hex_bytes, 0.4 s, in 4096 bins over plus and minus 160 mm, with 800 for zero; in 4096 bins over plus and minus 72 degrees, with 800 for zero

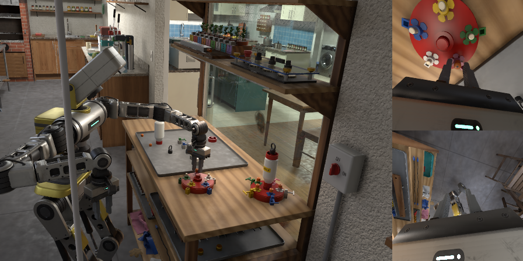R -289 695 1008, 0 100 0, -63 0 -78, 37. L 43 734 1456, 0 100 0, -77 0 64, 27. Base. Camera 796, 2 35 94, 100 -5 0

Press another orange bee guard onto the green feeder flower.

800800800800800800AA5803AF25447FB7FC726BAD800800800
